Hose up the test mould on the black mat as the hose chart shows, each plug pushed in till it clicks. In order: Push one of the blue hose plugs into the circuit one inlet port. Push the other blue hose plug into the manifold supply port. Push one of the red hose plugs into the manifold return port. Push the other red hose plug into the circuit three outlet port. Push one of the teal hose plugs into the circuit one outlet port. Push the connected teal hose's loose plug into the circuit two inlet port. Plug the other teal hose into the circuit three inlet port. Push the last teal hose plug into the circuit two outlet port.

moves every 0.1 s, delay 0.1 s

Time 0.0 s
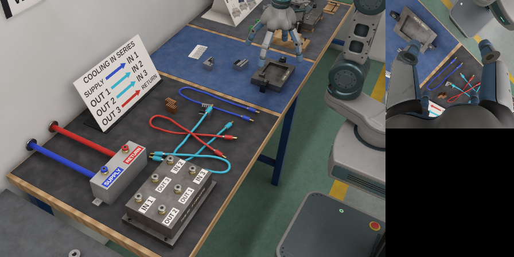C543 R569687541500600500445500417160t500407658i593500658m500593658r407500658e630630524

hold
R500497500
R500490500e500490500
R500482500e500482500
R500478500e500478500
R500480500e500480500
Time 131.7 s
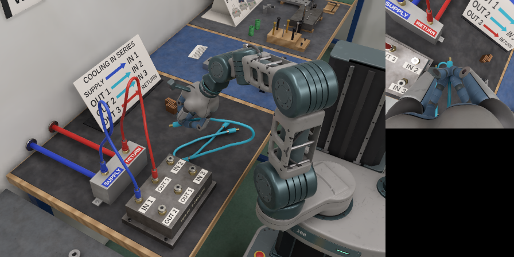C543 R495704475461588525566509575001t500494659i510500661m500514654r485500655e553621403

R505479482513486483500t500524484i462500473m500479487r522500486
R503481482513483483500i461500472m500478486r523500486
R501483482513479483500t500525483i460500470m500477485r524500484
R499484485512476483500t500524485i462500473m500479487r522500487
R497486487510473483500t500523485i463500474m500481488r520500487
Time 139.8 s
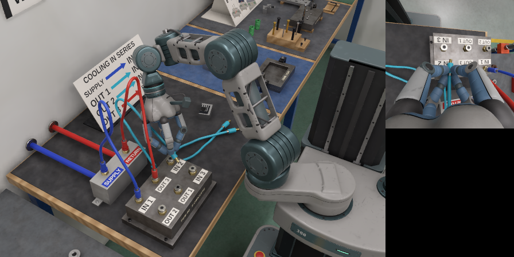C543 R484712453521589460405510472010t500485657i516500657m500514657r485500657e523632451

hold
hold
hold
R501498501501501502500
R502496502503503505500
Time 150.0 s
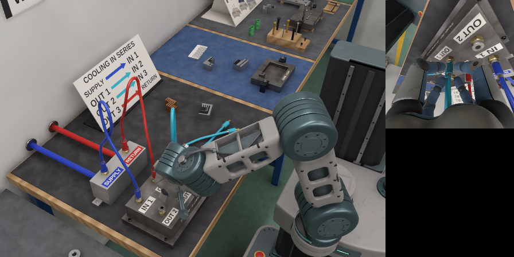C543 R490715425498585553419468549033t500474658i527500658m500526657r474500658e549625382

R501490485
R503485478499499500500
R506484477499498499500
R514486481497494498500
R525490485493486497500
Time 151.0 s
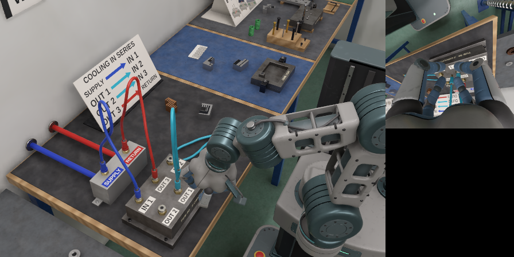C543 R510707415484595528402481508033t500474658i527500658m500526657r474500658e583621382

R505503531490464501500e477505477
R497501534492463503500e451496496
R492499537493462505500
R488495537494462507500
R484491536495463509500
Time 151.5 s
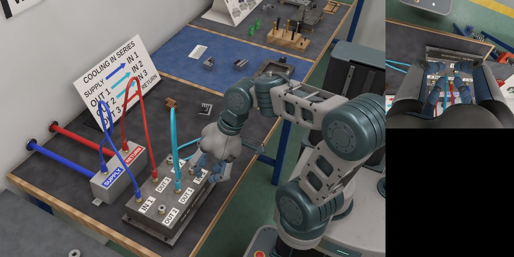C543 R510708431471596496419473449033t500474658i527500658m500526657r474500658e572622378

R483487532496464511500
R481483527497464513500
R480483522498466514500
R481487515499469514500
R484494508499476512500
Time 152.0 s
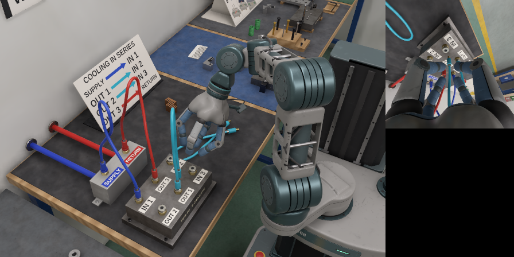C543 R501700445463588470472458413033t500474658i527500658m500526657r474500658e554622408

R486502501499484509500
R490506498499492505500
R496504498500497502500
R499501499500499501500
hold
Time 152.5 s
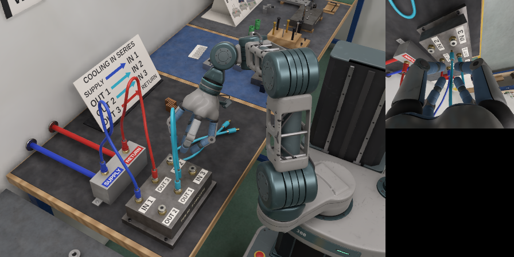C543 R496701446461583461496456410033t500474658i527500658m500526657r474500658e550624420

hold
hold
R497507497499492501500t500501500i499500500m500499500r501500500
R494515495498483502500t500504498i494500498m500494498r506500498
R492520494497478502500t500501500i499500500m500499500r501500500
R492520493497478502500i499500500r501500500
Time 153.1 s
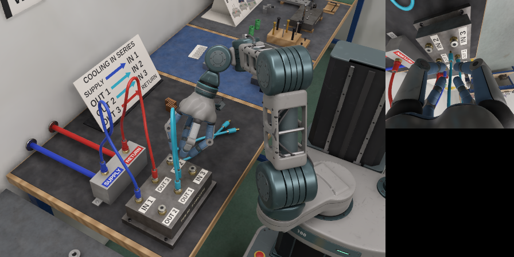C543 R494705444466582453511454412029t500476657i524500657m500524657r476500657e548626425

R493519490498484502500t500499501
R494518489499490501500
R495517488
R496515490t500506500i495500500m500495500r505500500
R498509494t500512500i488500500m500488500r511500500
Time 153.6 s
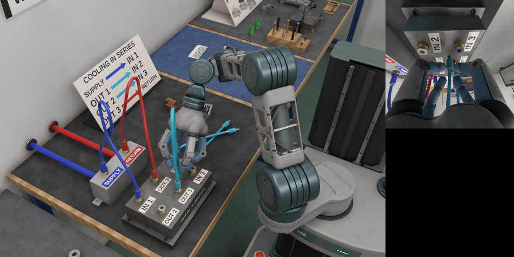C543 R491715439476579444531452418031t500475658i524500657m500525657r476500657e542632433

Rt500507500i493500500m500493500r506500500
Rt500509496i486500494m500486494r514500494
R500500500t500503500i496500500m500496500r504500500
Rt500506498i493500497m500493497r507500497
Rt500504499
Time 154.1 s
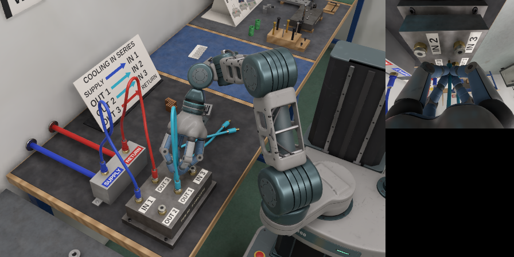C543 R491716438475580445530452417010t500486657i513500656m500515657r485500657e542632432

Rt500505497i494500497m500492496r507500496
R500499500r507500497
R500496500t500503499
R500492500
R499486502t500498501i502500501m500498499r501500500
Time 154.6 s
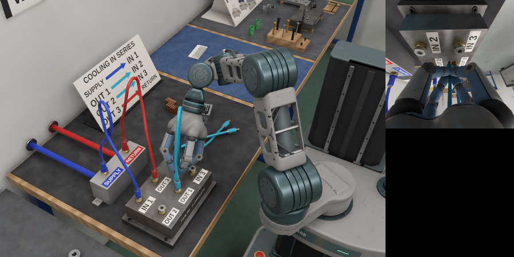C543 R491715438475580445530452417007t500489656i511500655m500515657r486500657e542632432

R498481505t500502499i496500499m500493497r507500497
R498481507t500499500i501500501m500498499r502500499
R498483507t500503499i496500498m500492497r507500497
R498490504
hold
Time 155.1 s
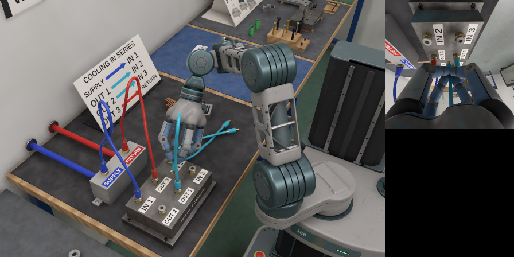C543 R490706440475580445530453417008t500488656i511500656m500515657r485500657e542630433

R500500500i496500498m500492496
Rt500502499i498500499m500494497r505500497
Rt500503498i496500498m500492496r508500496
hold
hold
R500492505503503499500t500503499e502491493
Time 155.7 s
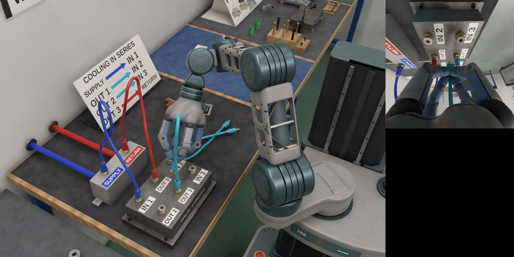C543 R490706440475580445530453417007t500489656i511500656m500515657r485500657e541630434

R499486510507506497500e503487487
R497492517512512494500e506489477
R494501521515517492500
R492500521515517492500
R492496519514515493500
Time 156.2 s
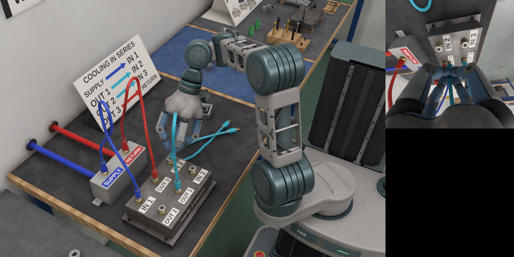C543 R488704449475590465509466406007t500489656i511500656m500515657r485500657e543625425

R492500513510511496500
R494506506506506498500
R496507503
R498503501501501500500
R500500500
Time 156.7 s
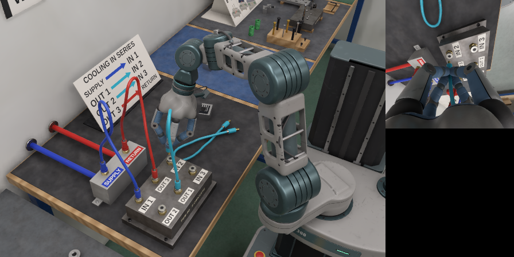C543 R485705454476595479495478403007t500489656i511500656m500515657r485500657e544625418

hold
hold
hold
R502505500
R504509501500500499500
R504510502499500498500
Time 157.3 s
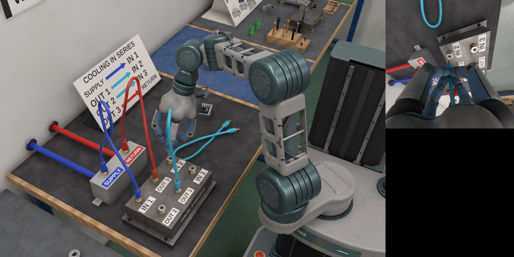C543 R485706454476595480495478403007t500489656i511500656m500515657r485500657e544625418

R503508504498500498500
R502505503
R500502501499500499500
R499501499
R498502499499500499500
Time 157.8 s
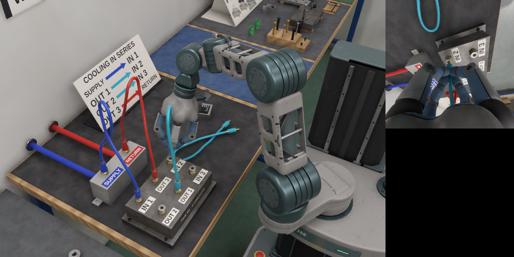C543 R486710455478595478494476403007t500489656i511500656m500515657r485500657e543626420

R497502498
R497502498499500499500
R497503500497500498500
R498503503496500497500
R498503503496501497500
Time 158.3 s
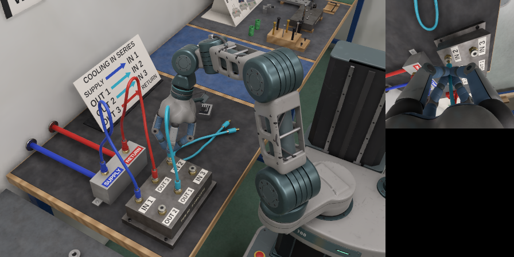C543 R485711454480595475494474404007t500489656i511500656m500515657r485500657e541626422

R499503501
R500504500499500499500
R501504500
hold
hold
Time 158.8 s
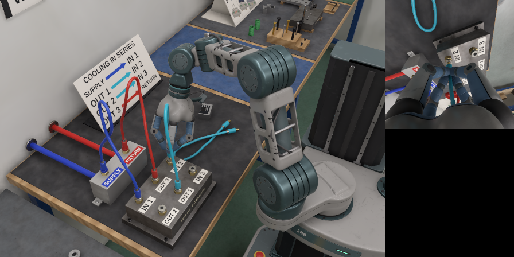C543 R485712455483595472493470405006t500489656i511500655m500514657r486500657e539627426

hold
R500508500
R500512500
R500514499
R500514498
